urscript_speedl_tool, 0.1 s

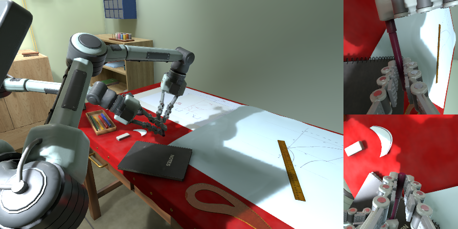R -36 376 764, -32 95 -4, 94 32 12, 12. L -38 382 680, 81 58 10, 57 -81 9, 9. Camera 466, 0 43 90, 100 -1 0

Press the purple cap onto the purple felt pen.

speedl(in_tool([-0.004, 0.000, 0.000, 0.00, 0.00, 0.00]), a=5) # right
rq_move(255) # right
speedl(in_tool([0.000, 0.000, 0.000, 0.00, 0.00, 0.00]), a=5) # left
rq_move(255) # left
